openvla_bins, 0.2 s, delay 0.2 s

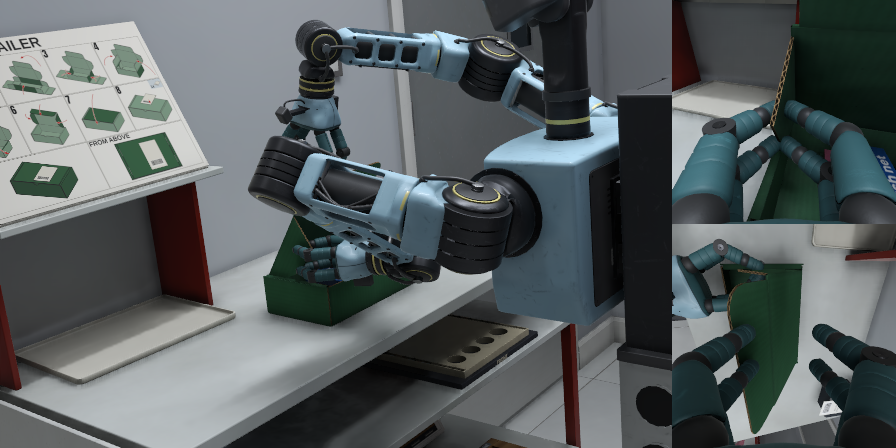R -41 -95 1609, -6 92 39, -77 -29 57, 48, tips 19 -32 131, 19 32 131, -19 32 131, -19 -32 131. L -55 59 1591, -87 3 49, 46 -31 83, 0, tips 19 6 130, 19 -7 130, -19 -10 130, -19 2 129. Base. Camera 1412, -11 -96 -25

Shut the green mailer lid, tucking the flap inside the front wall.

127 150 138 113 134 113 111 128 128 128 128 128 128 128 128 128 128 128 128 128 128 128 128 128 128 0 128 128 128 128 128 128 128 128 128 128 128 128 128 128 128
